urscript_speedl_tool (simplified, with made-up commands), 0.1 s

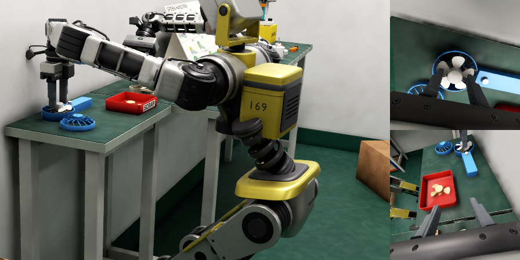R -189 391 2004, -26 64 -72, -94 -1 33, 60. L -371 451 1721, 0 100 0, 33 0 94, 46. Base. Camera 1300, 2 29 96, 100 -6 0

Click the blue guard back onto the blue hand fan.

right: speedl(in_tool([0.000, 0.000, 0.000, 0.00, 0.00, 0.00]), a=5)
right: rq_move(117)
left: speedl(in_tool([-0.014, -0.006, -0.042, 0.00, 0.00, 0.00]), a=5)
left: rq_move(148)
set_base([0.000, 0.000, 0.00])
